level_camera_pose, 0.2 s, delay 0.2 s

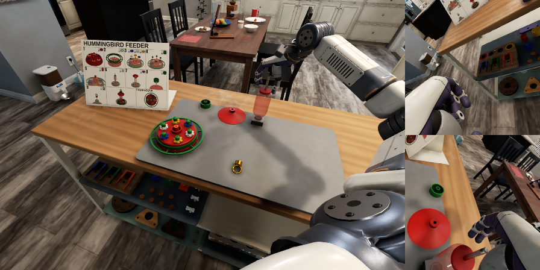R 241 355 643, 0 100 0, -50 0 86, 61, tips 15 9 125, 23 85 125, 6 84 125, -10 40 66, -21 39 59. L -503 470 69, -1 100 9, 14 9 -99, 23, tips 17 -20 106, 16 -73 108, 6 -44 74, -10 -40 66, -21 -39 59. Base. Head -33 44. Camera 546, 0 69 72, 100 0 0
R560589411500600500450500586061t500500500i500500500m500500500r500500500l500500500 L374618267499600509514509401023t500500500i500500500m500500500r500500500l500500500 B500500500 E500500

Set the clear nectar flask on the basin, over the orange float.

R560593411500600500450500586060t500499500m500501500r500500499
